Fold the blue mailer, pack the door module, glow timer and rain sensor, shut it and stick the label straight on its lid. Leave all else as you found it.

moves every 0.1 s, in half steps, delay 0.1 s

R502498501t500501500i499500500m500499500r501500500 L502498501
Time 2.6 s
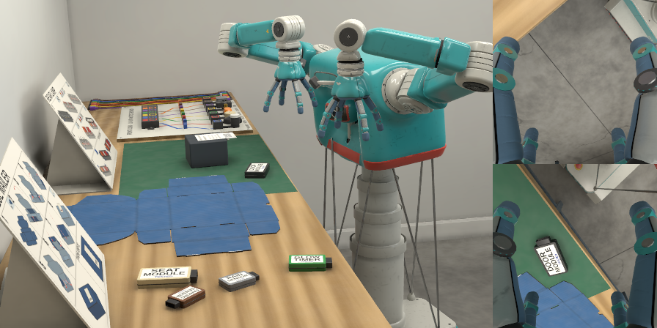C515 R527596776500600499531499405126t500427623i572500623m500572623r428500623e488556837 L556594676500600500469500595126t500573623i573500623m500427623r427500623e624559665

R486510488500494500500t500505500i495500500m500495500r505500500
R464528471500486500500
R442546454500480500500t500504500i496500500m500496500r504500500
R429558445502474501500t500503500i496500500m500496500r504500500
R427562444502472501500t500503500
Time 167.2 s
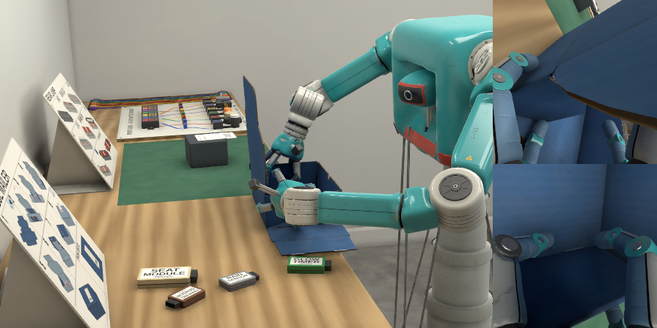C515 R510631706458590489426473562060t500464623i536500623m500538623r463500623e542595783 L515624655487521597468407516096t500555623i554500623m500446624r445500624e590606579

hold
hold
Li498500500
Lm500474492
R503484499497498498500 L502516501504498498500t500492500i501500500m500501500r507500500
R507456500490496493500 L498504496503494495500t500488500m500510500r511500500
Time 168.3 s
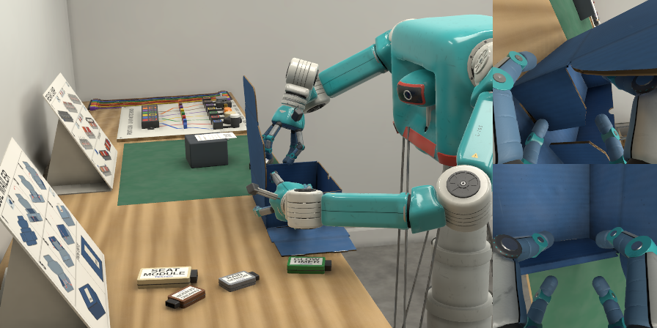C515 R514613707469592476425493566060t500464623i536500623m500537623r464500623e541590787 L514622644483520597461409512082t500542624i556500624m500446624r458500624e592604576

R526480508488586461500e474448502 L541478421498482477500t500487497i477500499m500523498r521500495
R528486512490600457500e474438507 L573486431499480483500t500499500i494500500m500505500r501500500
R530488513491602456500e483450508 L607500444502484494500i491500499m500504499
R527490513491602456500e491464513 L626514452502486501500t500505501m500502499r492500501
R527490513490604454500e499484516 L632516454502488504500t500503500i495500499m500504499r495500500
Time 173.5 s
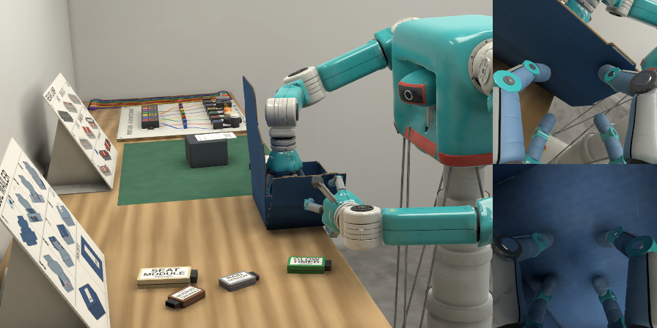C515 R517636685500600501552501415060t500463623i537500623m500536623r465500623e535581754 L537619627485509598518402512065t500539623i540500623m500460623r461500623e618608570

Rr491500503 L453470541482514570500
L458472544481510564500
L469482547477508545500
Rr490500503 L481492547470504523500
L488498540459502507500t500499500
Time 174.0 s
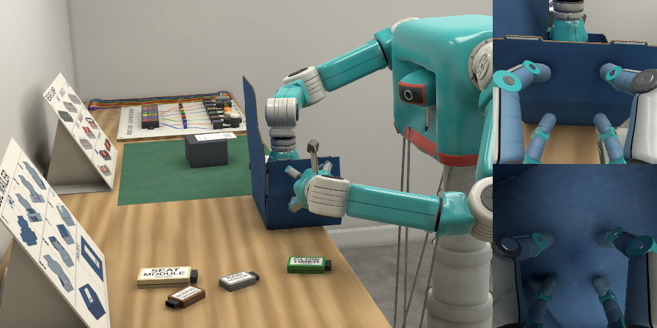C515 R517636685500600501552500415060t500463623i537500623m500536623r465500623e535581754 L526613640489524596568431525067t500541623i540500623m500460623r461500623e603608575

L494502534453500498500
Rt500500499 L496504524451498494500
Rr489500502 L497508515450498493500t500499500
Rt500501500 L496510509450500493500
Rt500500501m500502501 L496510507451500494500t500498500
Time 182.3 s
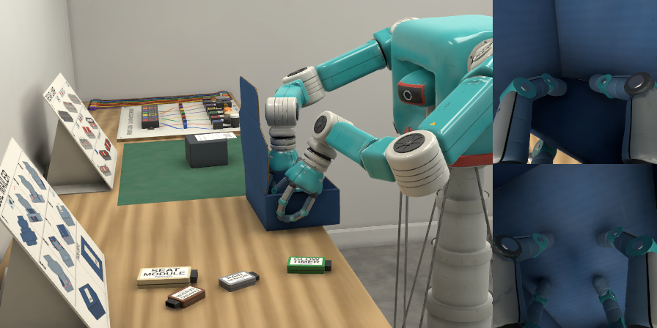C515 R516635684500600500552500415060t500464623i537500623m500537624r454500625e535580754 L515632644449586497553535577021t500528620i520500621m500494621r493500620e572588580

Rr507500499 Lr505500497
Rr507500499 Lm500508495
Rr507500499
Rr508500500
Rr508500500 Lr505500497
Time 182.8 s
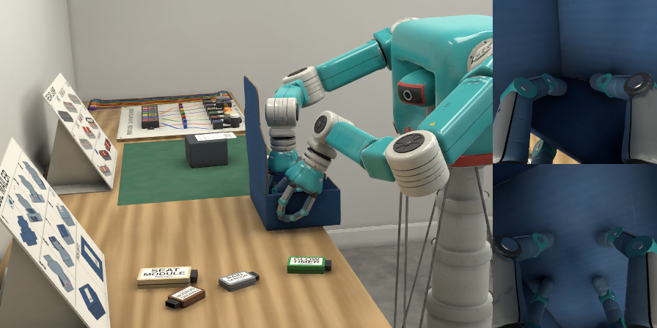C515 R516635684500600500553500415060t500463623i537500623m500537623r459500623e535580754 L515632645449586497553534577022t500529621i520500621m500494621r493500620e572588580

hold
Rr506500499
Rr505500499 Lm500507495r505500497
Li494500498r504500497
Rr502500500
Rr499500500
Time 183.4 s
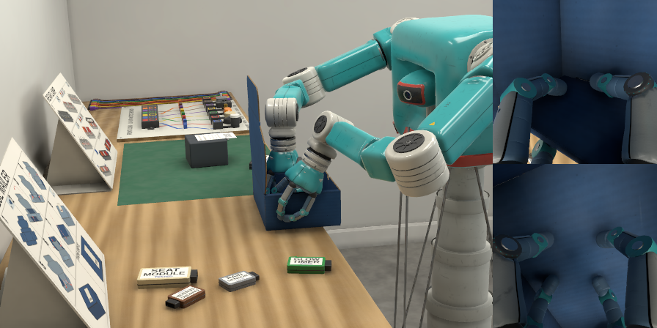C515 R516635684500600500553500415060t500464623i536500623m500537623r467500623e535580754 L515632645448586497553535577022t500529621i520500621m500493621r493500619e572588580

Rr497500500
hold
Rr496500501
hold
Rr497500501
Rm500501500r497500501
Lr504500497
hold
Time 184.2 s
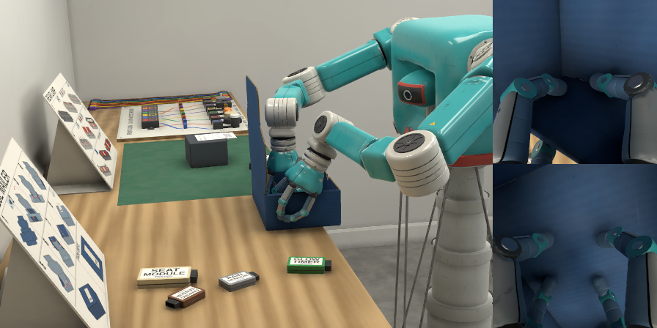C515 R516635684500600500553500415059t500464623i537500623m500536623r464500623e535580754 L515632644448586497553535577022t500529621i520500621m500493621r493500619e572588580

hold
hold
Rr498500501
hold
hold
Rr498500501
Lm500507496
hold
hold
hold
hold
hold
hold
Lr504500498
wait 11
Lm500506496
hold
hold
hold
R502502501 L503496502501500498500
R502506501 L505494503502500497500t500502500i498500499m500501498r498500499
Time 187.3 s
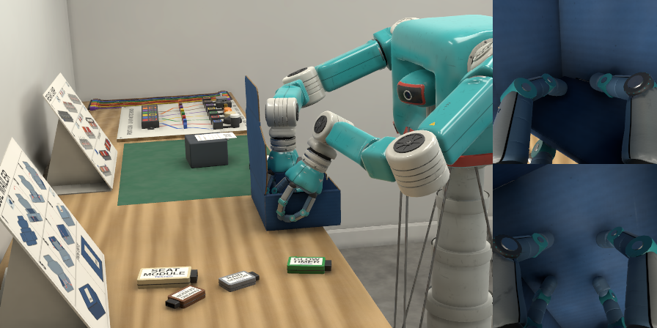C515 R516635684500600500553500415060t500464623i537500623m500537623r463500623e535580754 L515632645448586497553535577022t500529621i520500621m500493621r492500619e572588580

R504510501 L505494503502500494500t500506501i508500501m500484502r483500503
R504514501 L504494505502502494500t500509501i518500502m500468503r469500504
Rm500499500 L504494505502502494500t500509502i519500503m500467503r468500504
R504516501 L504494501504500493500t500506501i514500502m500476501r478500502
L504486501506500492500m500489499
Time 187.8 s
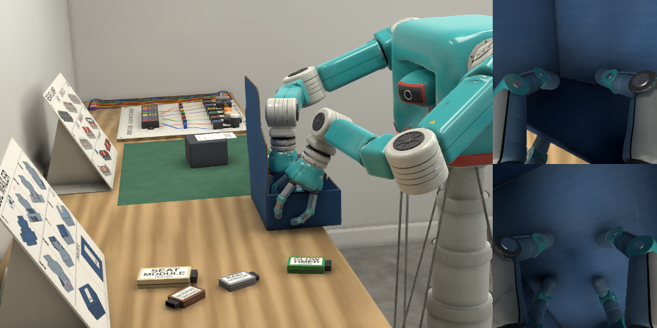C515 R516636684500600500553500415060t500464623i537500623m500537623r464500623e535581754 L516631646452588499555531577054t500537623i532500623m500470624r469500623e571587580

Ri500500501 L509474501507504493500r497500500
L513450502514506493500
L517428499522508488500m500501500
L519420493532506485500m500501500
Rr497500501 L516426484539500481500r501500500
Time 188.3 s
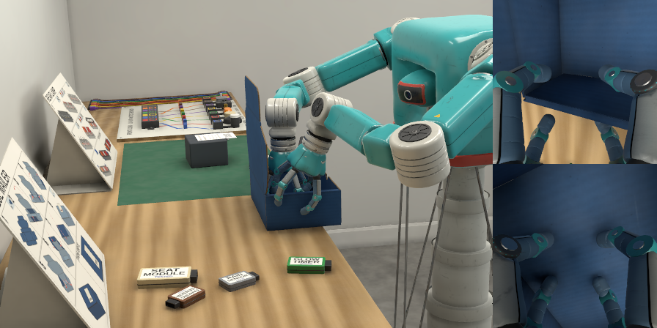C515 R516636684500600500553500415060t500464623i537500623m500537623r464500623e535581754 L519622646460591511560517578067t500540623i539500623m500459623r459500623e573582576

Rt500499501m500499501 L510448463555490472500
L503468445571480463500e579512450
Ri500500502 L502476436578474459500e583528459
L502478436581472458500e575536473
L501480438579472457500e565542486
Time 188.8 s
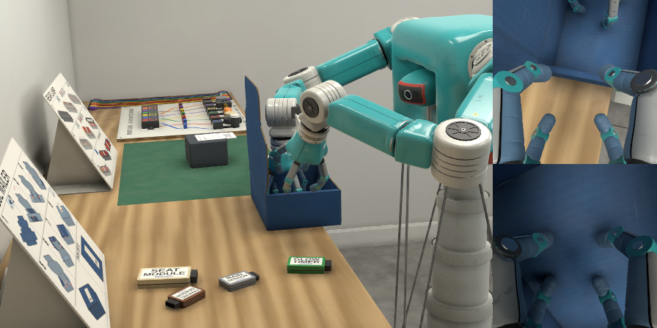C515 R516636684500600500553500415060t500463623i537500623m500536623r463500623e535580754 L522608637480580556547458578067t500540623i539500623m500460623r460500623e589581563

Rr498500501 L501480438579472457500e554548498
L501480441579472457500
L493482450573476462500
L465488474551484474500
Ri501500501 L438494502527492485500
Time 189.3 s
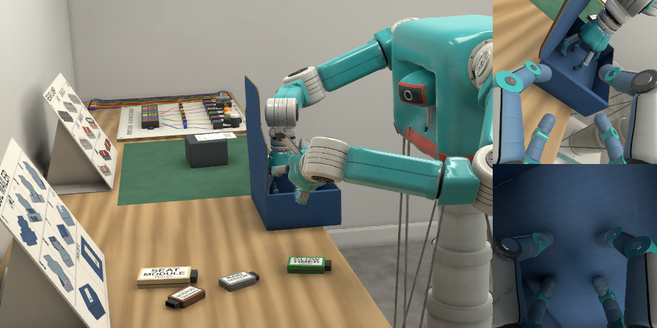C515 R516635684500600501553500415060t500463624i536500623m500536623r463500623e535581754 L521602620482527595500404527067t500540623i539500623m500460623r460500623e601595565

Rt500500499 L444494533509496494500
Rr499500501 L473498552
Rm500501500 L506498559500496500500
L529498561500490500500
L553500554500482500500
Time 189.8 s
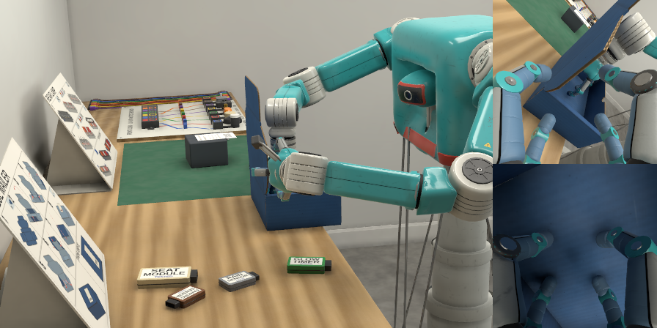C515 R516635684500600500553500415060t500463623i537500623m500536623r463500623e535581754 L513601631479520595495402520067t500540623i539500623m500460623r460500623e597598568

L566498544500478500500
L558498543500478500500
L539498546500482500500i497500499
Ri501500500 L523498552500486500500i494500499
L512498554500486500500i492500499
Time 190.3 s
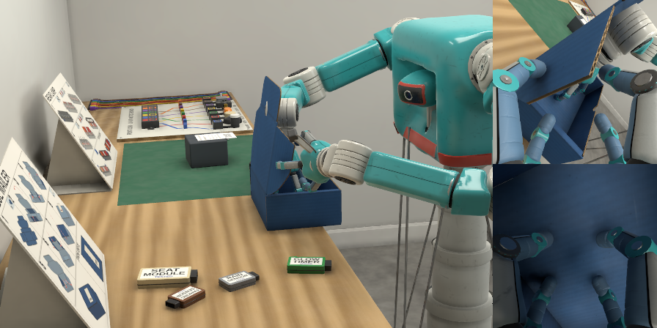C515 R516635684500600500553500415060t500463623i537500623m500536623r463500623e535581754 L526601643461521590491402519067t500540623i546500623m500460623r460500623e612598564

L502498554500484500500i491500499
Ri501500501r499500501 L493498553500484500500i491500500
Rm500502500 L483498554500484500500i490500500
L474500553500486500500t500494499i490500500m500507499r507500499
L466498547500488500500t500499500i497500500m500501500r501500500
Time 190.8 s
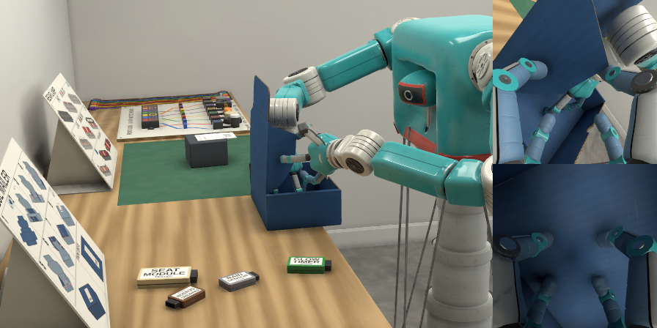C515 R516636684500600500553500415060t500463623i537500623m500536623r463500623e535581754 L525601655448521583488402517067t500540623i542500623m500460623r460500623e607594562

Rr500500502 L462498539500488500500
L458500527500488500500r497500500
Rm500501501 L457500517500490500500i502500501
Ri501500502 L457500507498494499500t500501500i503500501
Rm500499501 L457498503498496499500e468494512
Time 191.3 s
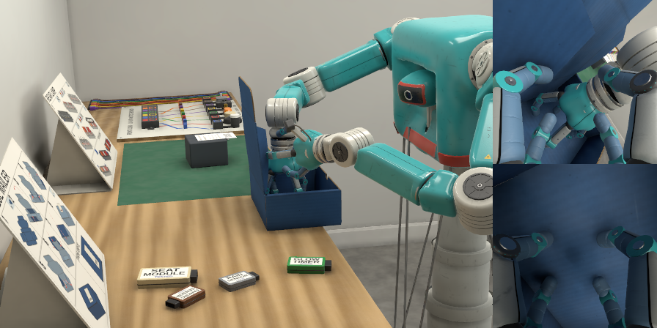C515 R516636684500600500553500415061t500463623i537500623m500538623r463500623e535581754 L516601664439520577487402515064t500539623i537500623m500461623r461500623e599605573

Rm500499500 L462498496i504500501
L471498493
L493498493
L519498493500502500500i506500500
L547500491500506500500i507500500
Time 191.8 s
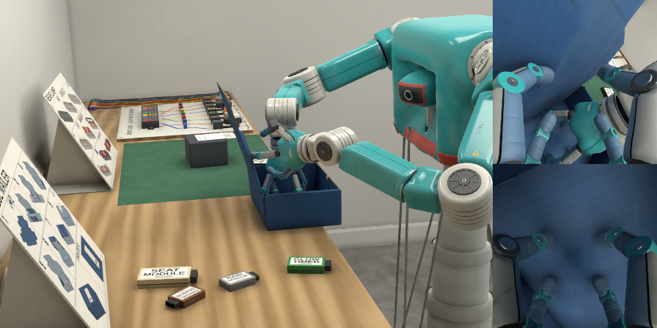C515 R516635684500600500553500415061t500463623i537500623m500537623r463500623e535580754 L509601664438521576486402516065t500540623i537500623m500461623r460500623e594603574

Ri501500501 L564500487500510500500i507500500
L569498476500516500500
Rr500500501 L563498463500518500500
L549498451500516500500e546438449
L538498446500514500500i499500500e558482474
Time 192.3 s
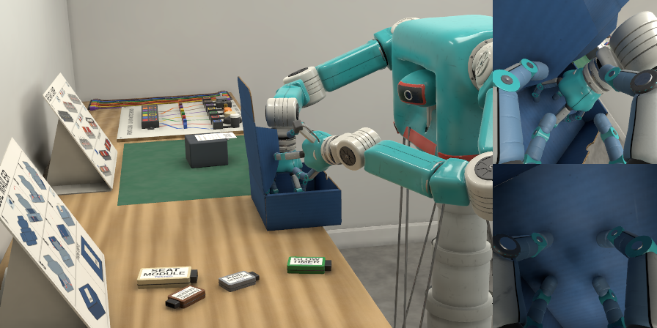C515 R516635684500600500553500415061t500463623i537500623m500537623r463500623e535580754 L524601658446521582488402517065t500540623i543500623m500461623r460500623e603593563

L535496444500512500500i497500500e566512491
L535494437500512500500i496500500e570518496
L533492433500510500500e564510497
L522492457502506501500e540504498
Rr499500500 L508496484
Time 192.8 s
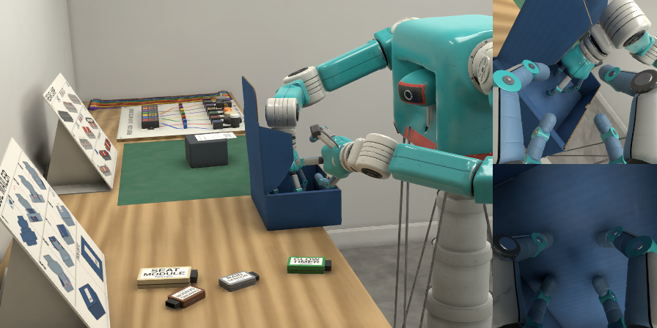C515 R516635684500600500553500415061t500463623i537500623m500537623r463500623e535580754 L534600642455521587490402519065t500540623i541500623m500461623r460500623e620592559

hold
hold
R504498508t500497501i504500501m500503500r496500501 L506498499496492471500t500497499i495500499m500504499r505500499
R506476513501500498500i505500501m500504500 L513498499491482441500t500487497i481500496m500519496r519500496
R508446517t500498500m500503500 L519496501488478425500t500495499i493500499m500507499r507500499
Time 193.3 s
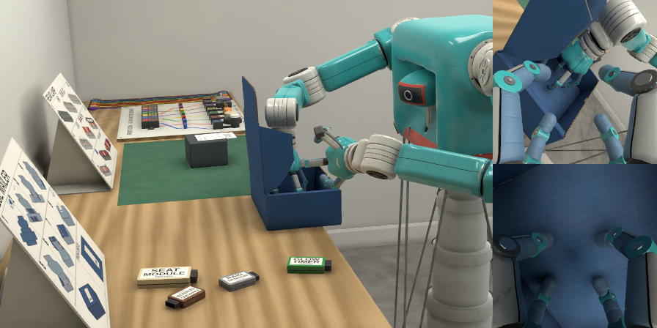C515 R517635684501600501553500415061t500462623i537500624m500537623r462500623e535581754 L536600640456525586482404519064t500539623i539500623m500461623r461500623e621587556

R514424519500498500500i501500500r499500500 L523496498488474420500t500501501i502500501m500498501r498500501
R519414525498496499500i499500499r501500499 L522496496488470417500
R522406532496494499500 L520498499489466416500
R520418552487480501500 L512500511488460425500
R515442578477462502500 L503504524486454438500
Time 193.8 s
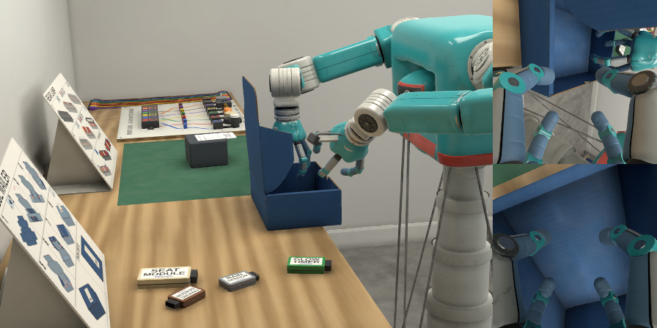C515 R520616690501600499555499417066t500460623i540500623m500540623r460500623e531573762 L541601639470563571418444515058t500536623i536500623m500465623r464500623e610557551

R509460590469448503500 L498506535484450448500
R502470583466442508500 L495508540477446456500
R498478571466440515500 L493508539470442458500
R495482562466440523500 L492508540469436467500
R490486551464440529500 L489508545468430483500e384522579
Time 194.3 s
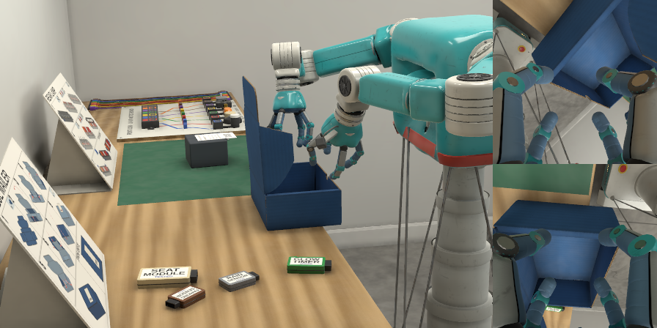C515 R522606710501596472587486453066t500460623i539500623m500540623r461500623e536573794 L541604646479587544403488478060t500537623i537500623m500464623r463500623e587558559

R487488544463438533500 L487510549468426498500
R487490542461434537500 L469514557476436511500
R483488544459432540500e563534564 L450518568486450517500
R483488544458432542500 L444524569492460516500
R482490541459432543500e550546529 L443530563492468509500
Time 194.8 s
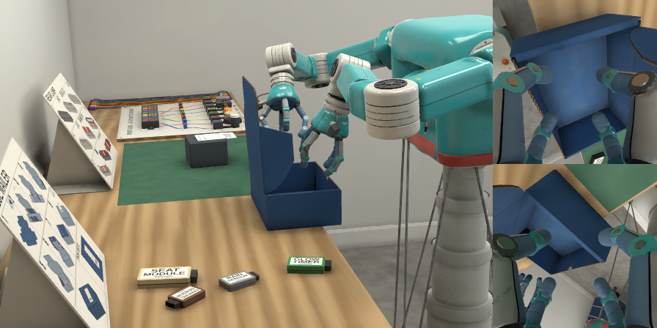C515 R518603722500580440599509512066t500460623i539500623m500540623r461500623e551579816 L533608660464593506431478432060t500537623i537500623m500464623r463500623e559563585

R480492537460438553500e546554514 L448544549494478501500
R478494529458448563500e548560508 L457564529499488494500
R479494520457458572500e548562501 L467572509500496493500
R480494515456464576500e545568487 L474570502500500493500
R476496515456468576500 L481558504
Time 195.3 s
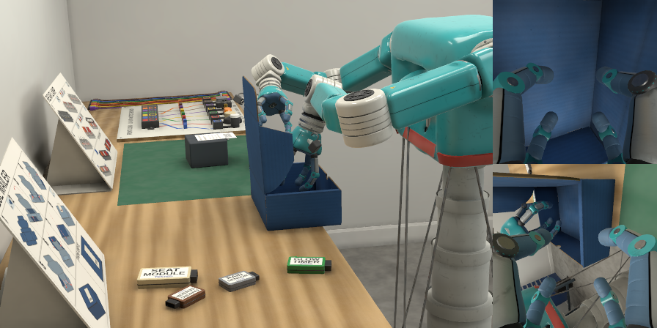C515 R513600730504553415563565543066t500460623i539500623m500540623r461500623e564594820 L520622670464593495444474421060t500537623i537500623m500464623r463500623e552571602

R471498512456470574500 L487546501501500498500
R459500497466476559500 L493532500
R441502477480484537500 L498526499
R446500459491492518500 L500516500
R475500444 L502510501
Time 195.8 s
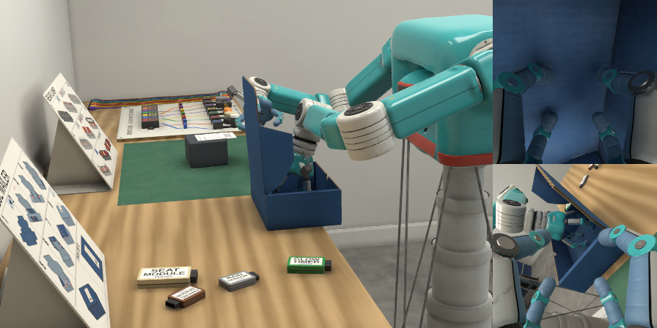C515 R502599730505523403507597523066t500460623i539500623m500540623r461500623e565606809 L516635671466594496443476421060t500537623i536500623m500464623r463500623e553578603

R507498442502504501500
R534496446502508501500 L503510499m500499501
R555496457500514500500
R573494470500520500500
R575492473500522500500 Lm500498501
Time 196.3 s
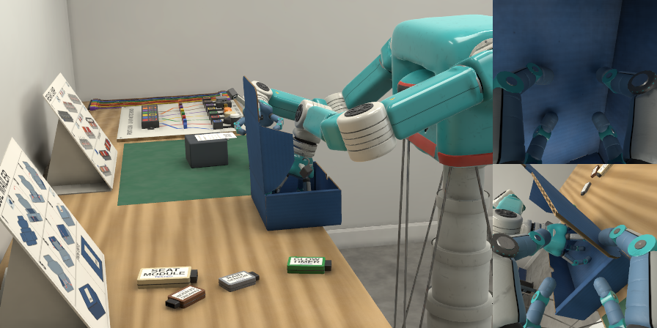C515 R505599716500522402505597522066t500460623i540500623m500540623r461500623e565609804 L516635671466594496443476422059t500537623i536500622m500464622r463500623e553578604

R560492468500518500500
R541494460500516500500e521516497
R530498455501516498500i492500500e510516485 Li502500502
R522498450501516498500i490500500 Lm500497502
R512496446502514501500i489500500
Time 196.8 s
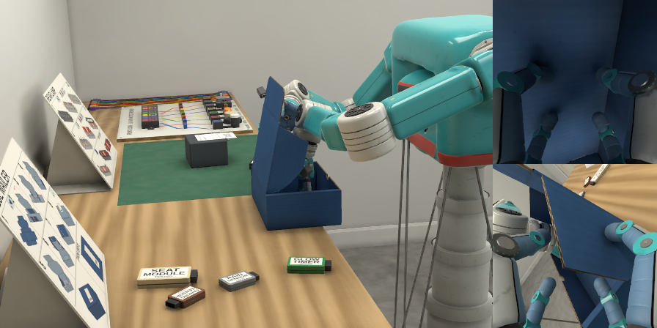C515 R519599707480523405510597521066t500460623i546500623m500540623r461500623e575615807 L516635671466594496443476422059t500537623i536500623m500464622r463500623e553578603

R502498443502514501500i488500500
R493498442500516500500i487500499 Li503500502
R487500441500514500500t500506499i491500499m500493499r507500499 Lm500496501
R475500447502512501500t500513498i488500498m500484497r516500497 Lm500495501
R468502457503510499500t500499500i503500500m500501500r499500500
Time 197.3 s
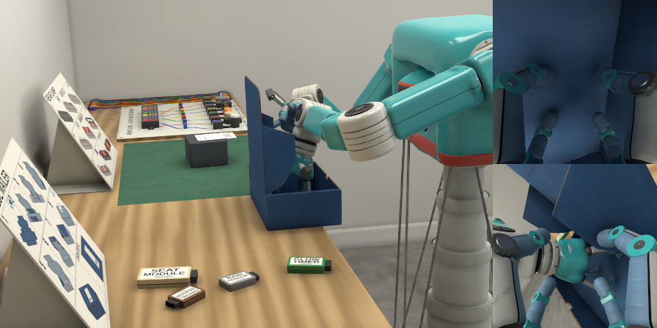C515 R518599694466523409512597520065t500461623i537500622m500539623r461500623e574620795 L516635671466594496443476421058t500537623i536500623m500465623r463500623e553578604

R466502468501508498500t500496501i505500501 Li504500501m500494501
R464502478500508500500i509500502
R458502487i508500502r495500501
R460502492500504500500i508500501 Li505500501m500493501
R465500498i507500501
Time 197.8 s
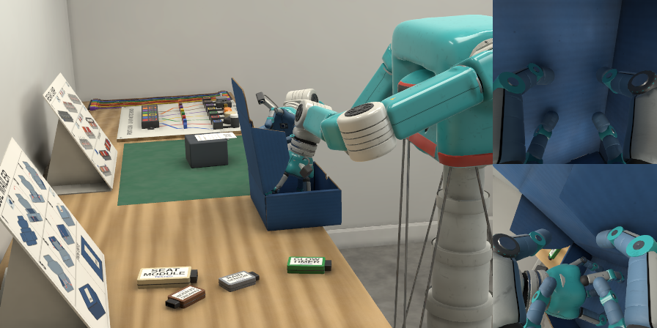C515 R509599686460524412514597520065t500461623i537500623m500539623r461500623e569621785 L516635671466594496443476421058t500537623i536500623m500465623r463500623e553578604

R482500505i507500501
R506498509500498500500 Lm500492501
R530496516500494500500i507500501
R553494521500492500500 Li506500502
R562494534500490500500 Lm500491501
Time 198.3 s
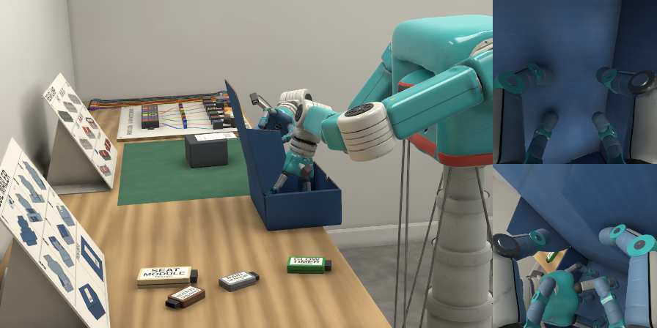C515 R507599688460524411514597520065t500461623i541500624m500540623r460500623e568620786 L516635671466594496443476421058t500537623i536500623m500465623r463500623e553578604

R558494546498484499500i503500500
R547494563498480499500i501500499
R538492580500482500500i499500499
R529492589500484500500i497500499 Li507500502m500490502
R520492588500486500500i496500500
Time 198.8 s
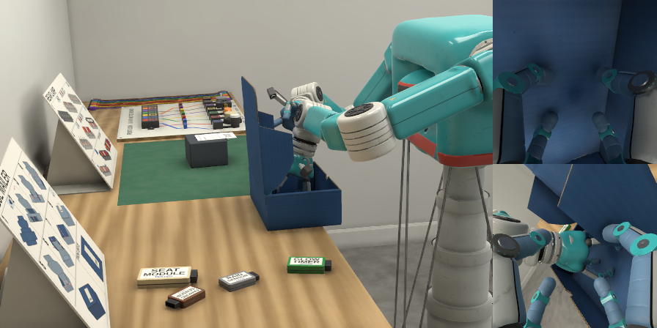C515 R521598702473523407511597521066t500461623i544500623m500540623r460500623e576616805 L516635671466594496443476421059t500537623i536500623m500464623r463500623e553578604

R512492565498490499500
R506494531
R501498506
Li508500502m500489502
Lm500489501
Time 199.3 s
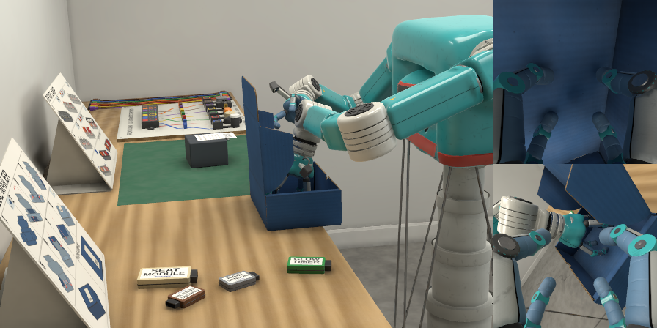C515 R525597716480523405510597521066t500461623i540500623m500540623r460500623e582611817 L516635671466594496443476421059t500537623i536500623m500464623r463500623e553578604

hold
R499498504504496501500t500496500i504500500m500504500r496500500 L502512501
R498500535522480510500t500487500i512500500m500512500r488500500 L496512509500502500500m500489501
R497502570544462520500t500479500i520500500m500520500r480500500 L491510518i508500502
R498502597560448526500t500480500i521500500m500521500r479500500 L485508526502502501500
R498504607567440530500t500486500 L484506528m500492501
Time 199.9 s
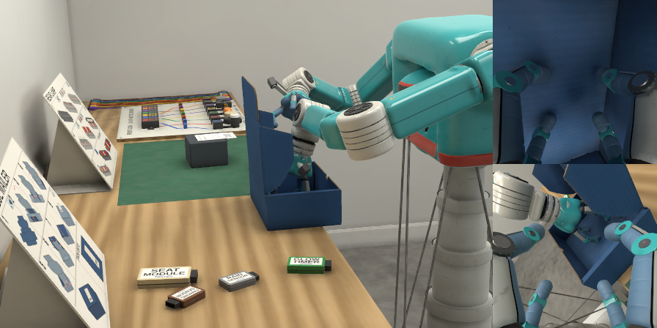C515 R525598723491538408499593538086t500449624i550500624m500549623r451500624e577602822 L515634672466594495442476422063t500537623i540500623m500461623r463500623e552577605

R500504601561434538500 L485498519i501500501m500495501
R500508589553428543500 L487492513502498501500i499500501m500497501
R504512577544424546500 L481490514502496501500i496500500m500500501
R507512569537420549500 L475490519i495500499m500504500
R508512568535418548500 L474494517i495500499m500507499
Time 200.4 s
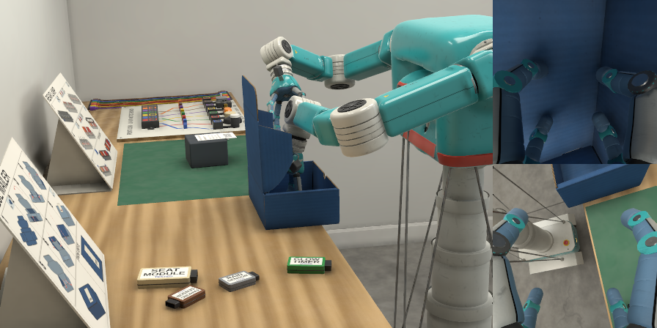C515 R526601752516583447431548555115t500435624i564500624m500564623r436500624e566579829 L510633678467594496443476421068t500537623i542500625m500455625r463500623e550576612

R509514566534418547500 L477498509i496500499m500507499
R506516567532418546500 L476500501m500505499
R505520568529416539500 L475498498
R503526567525416527500 L479498498
R502530566523418516500 L488498499
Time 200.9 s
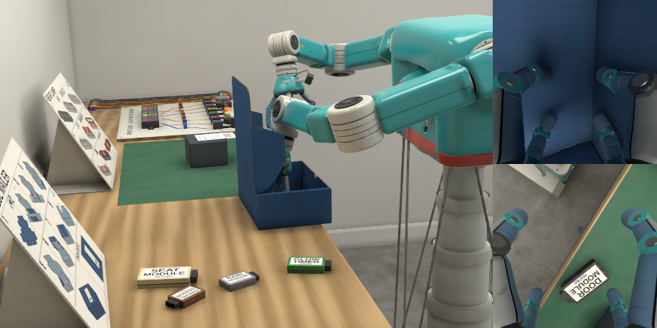C515 R527606769506598481400506500115t500435624i564500624m500564623r436500624e569573833 L503633679467594496443476421061t500537623i538500623m500462623r464500623e549576615

R500528560521424512500 L496498499
R500522550518438509500
R500512529511462505500
Re503504502
hold
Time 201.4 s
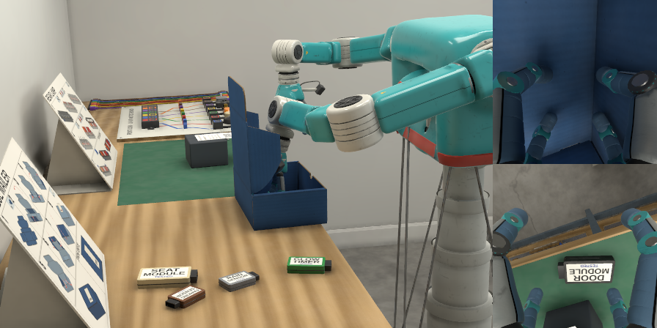C515 R526613784502600500417502444115t500435624i564500624m500564623r436500624e574569837 L502633679466594496443476421061t500537623i537500623m500463623r463500623e549576616

R503498499
R503498499
hold
R503498499 L503496499
hold
R504496501
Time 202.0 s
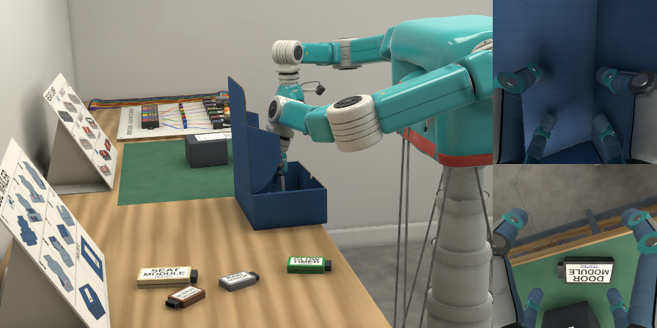C515 R526613784502600501417502444115t500435624i564500624m500564623r436500624e574570837 L502633679466594496443476421061t500537623i537500623m500463623r463500623e549576615

hold
R503498499
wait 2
B501500500
B503500500
B505500500
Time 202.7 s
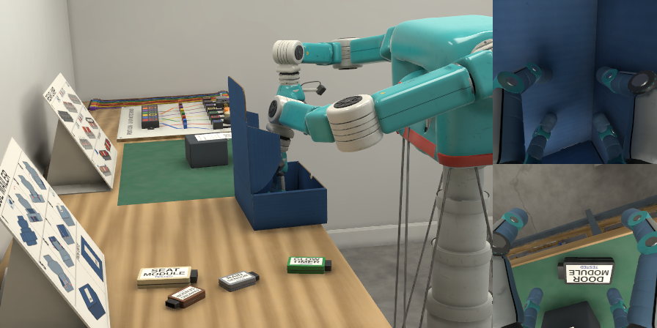C515 R527613784502600501417502444115t500435624i564500624m500564623r436500624e574569837 L502633679466594496443476421061t500537623i537500623m500463623r463500623e549576615

B506500500
B508500500
B509500500
B509500500
B510500500
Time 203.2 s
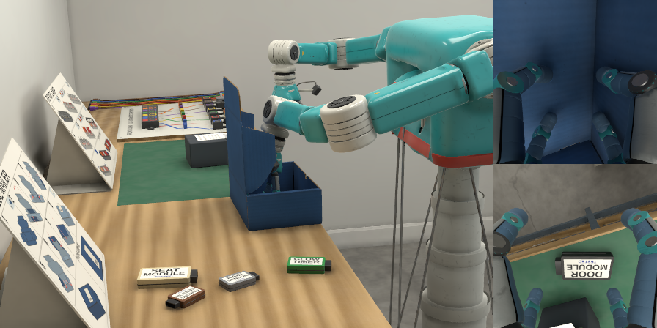C515 R523613783502600501417502444115t500435624i564500624m500564623r436500623e570569837 L498633679466594496443476421061t500537623i537500623m500463623r463500623e545576615

B511500500
B510500500
B510500500
B510500500
B508500500
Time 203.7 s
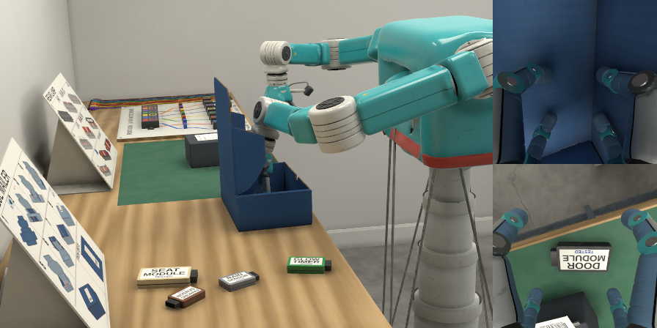C515 R518613782502600501417502444115t500435624i564500624m500564623r436500624e565569836 L493633678466594496443476421061t500537623i537500623m500463623r463500623e540576614

B507500500
B506500500
B505500500
B503500500
hold
